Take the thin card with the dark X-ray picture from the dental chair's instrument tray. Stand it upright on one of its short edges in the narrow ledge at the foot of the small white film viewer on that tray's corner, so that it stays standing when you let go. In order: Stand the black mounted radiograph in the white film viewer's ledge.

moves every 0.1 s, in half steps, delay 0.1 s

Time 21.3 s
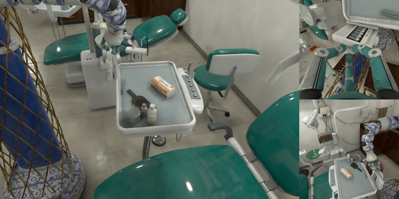C542 R457634493476586546459534415016t500484646i514508647m486508647e412553447

Re491540503
Re493540501
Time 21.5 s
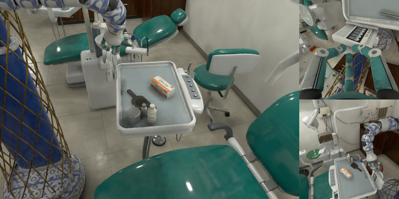C542 R457634493476586546459534415016t500484646i514508647m486508647e411556448

R499498499e494552497
Re493558496
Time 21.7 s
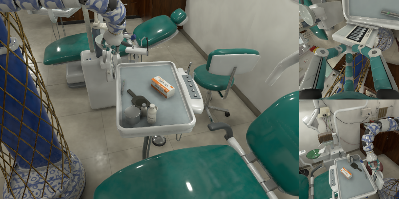C542 R457633493476586546459534415016t500484646i514508647m486508647e411558448

Re496542487
Re502538490
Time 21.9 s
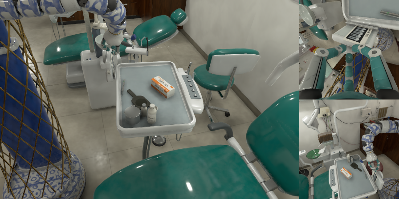C542 R457633493477586546459534415016t500484646i514508647m486508647e410563448

Re502536484
Re505532485
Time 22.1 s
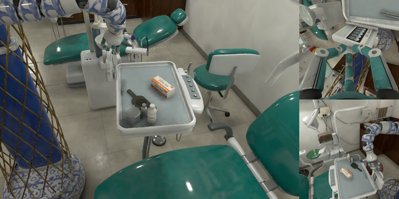C542 R457634493477586545459534415016t500484646i514508647m486508647e410567447

Re503526483
Re503524483
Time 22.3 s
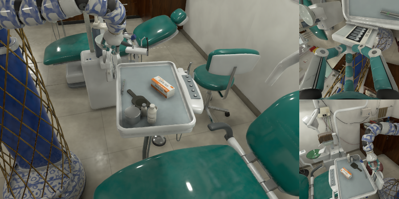C542 R457633493476586545459533415016t500484646i514508647m486508647e410569446

Re503520483
Re508518485
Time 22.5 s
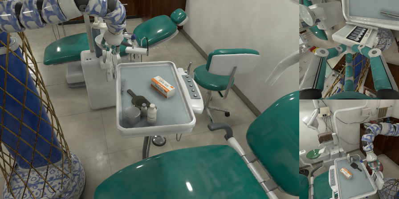C542 R457634493476586545459534415016t500484646i514508647m486508647e410571444

Re508514485
hold
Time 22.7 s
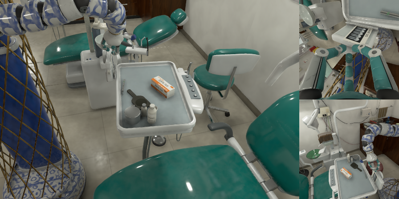C542 R457634493476586545459533415016t500484646i514508647m486508647e411573443

R497498500e505510485
Re505508485
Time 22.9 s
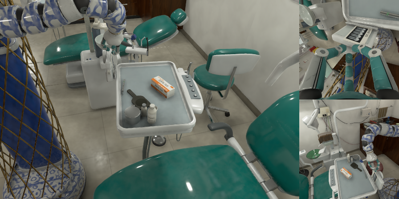C542 R457634493477586545459534415016t500484646i514508647m486508647e411574442

hold
Re503504486
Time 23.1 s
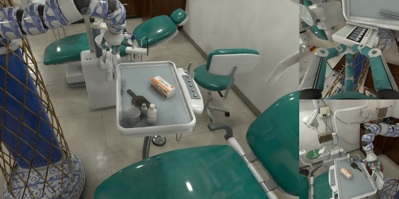C542 R457634493476586545459534415016t500484646i514508647m486508647e411575441

hold
Re508498482
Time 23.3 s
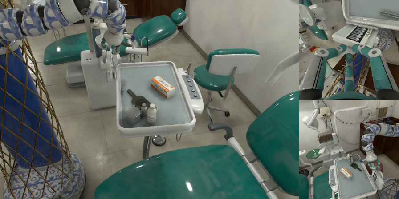C542 R457634493476586546459534415016t500484646i514508647m486508647e412575440

hold
Re506490483
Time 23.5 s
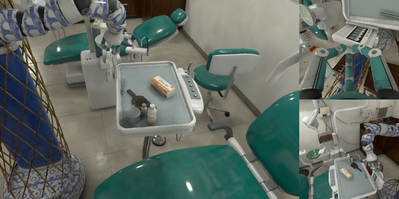C542 R457634493476586545459534415016t500484646i514508647m486508647e412575439

hold
Re503480483
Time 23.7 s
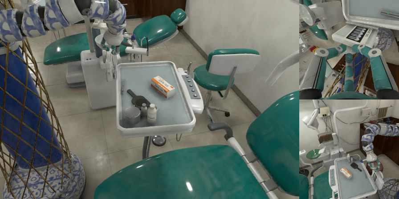C542 R457634493476586545459534415016t500484646i514508647m486508647e412574438

R499494499500500497500t500488500i511506500m489506500
R497486500497502494500t500477500i521511500m479512500
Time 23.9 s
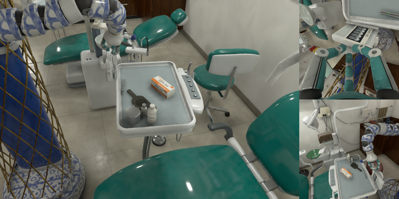C542 R457634493476586546459534415016t500484646i514508647m486508647e413573437

R494476500493504487500t500470500i530517500m470517500e480528499
R494462503489508480500t500463500i533519500m467520500e466532507
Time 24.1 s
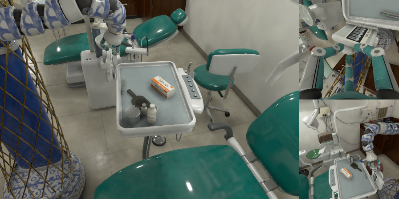C542 R457633493477586545459534415035t500473647i522513647m478512647e412572436

R493456501488510476500t500461500i535520500m465520500e459524511
R494454503487512474500t500467500i526515500m474515500e453508520
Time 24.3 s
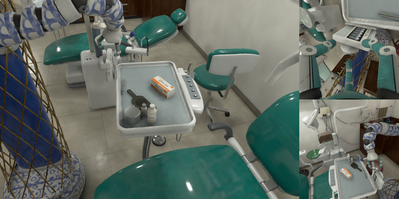C542 R457630493483589543460533415079t500452647i541524647m459523648e410576436

R494454503487510474500i519511498m481511498e448496524
R494458503487512471500e444496531
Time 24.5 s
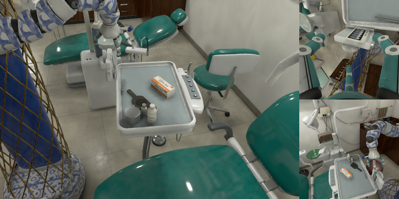C542 R457627493491591540459533415127t500427648i561536648m439535648e406577438

R493460504484512468500t500496499i505503499m495503499e429498547
R494458503483514464500e419500563
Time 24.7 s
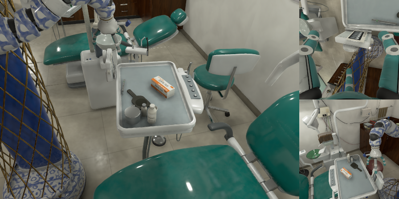C542 R457623493500593536459533415142t500420647i569540647m431540647e401577440

R493454504481514463500t500499499
R493458504481514463500
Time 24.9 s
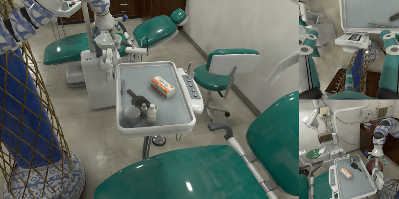C542 R457620493511594531459533415142t500418647i571541646m429541646e394577445

R493462504481514465500e411510601
R496466501483512470500e423512597
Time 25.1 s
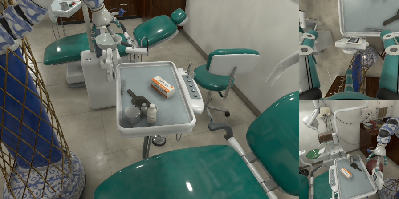C542 R457616493523594526459533415142t500418646i571541646m429541646e386577452

R494480503488510478500e444518583
R497486500491506484500e463512557
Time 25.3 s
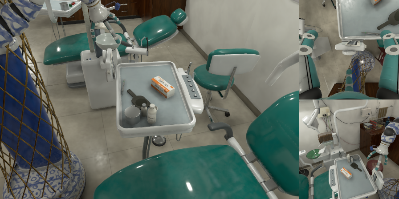C542 R457613493533592521459533415142t500418646i571541646m429541646e379578460

Re481508532
hold
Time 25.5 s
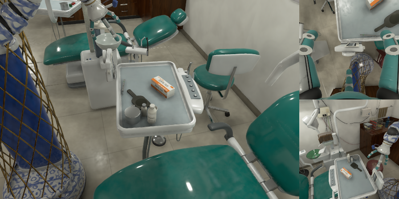C542 R457611493538591518459533415142t500418646i571541646m429541646e375579466

R499500499
hold
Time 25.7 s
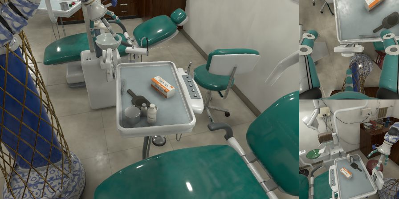C542 R457611493539591516459533415142t500418646i571541646m429541646e374579467

hold
hold
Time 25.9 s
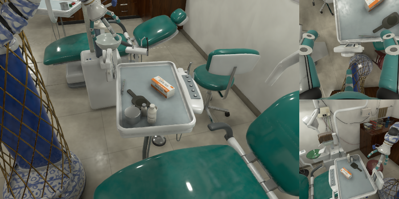C542 R457611493539591516459533415142t500418646i571541646m429541646e374580467

hold
hold
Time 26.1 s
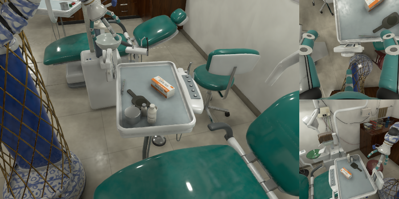C542 R457611493539591516459533415142t500418646i571541646m429541646e374580467

hold
hold
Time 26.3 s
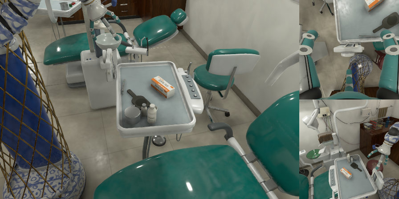C542 R457611493539591516459533415142t500418646i571541646m429541646e374580467

hold
hold
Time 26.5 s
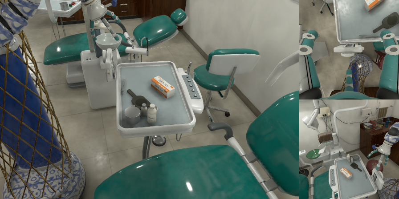C542 R457611493539591516459533415142t500418646i571541646m429541646e374580467

done
